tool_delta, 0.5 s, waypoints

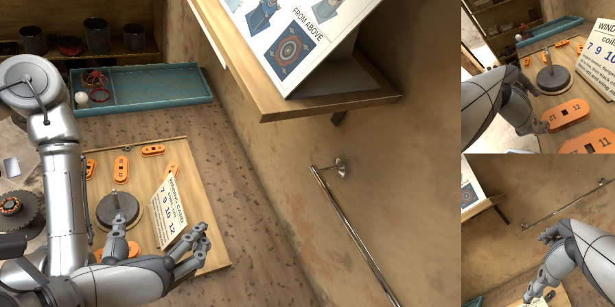R -29 426 200, 15 45 88, 99 -2 -16, 104, tips 9 -10 133, 25 112 135, 7 113 135, -11 113 131. L -211 780 295, 29 95 12, 36 1 -93, 36, tips 13 -15 134, 16 -87 136, 7 -47 80, -11 -43 71. Camera 1674, 14 76 63, 98 -18 0

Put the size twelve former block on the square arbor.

R500500500500500500500 L497504509499500500501t500500500i500500500m500500500
